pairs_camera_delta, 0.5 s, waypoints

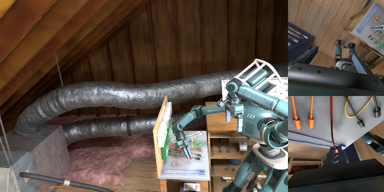R 309 416 1667, 36 91 -20, 86 -25 44, 12. L 461 146 1248, 11 94 32, -14 -31 94, 110. Base. Camera 1038, -11 -94 -32

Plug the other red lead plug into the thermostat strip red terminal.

R: position x=+16 y=-27 z=-23 rotation rx=-1.1 ry=-25.5 rz=-6.4 grip=-12 | L: position x=+0 y=+0 z=+0 | base forward=+0 left=+0 turn_left=+0.0
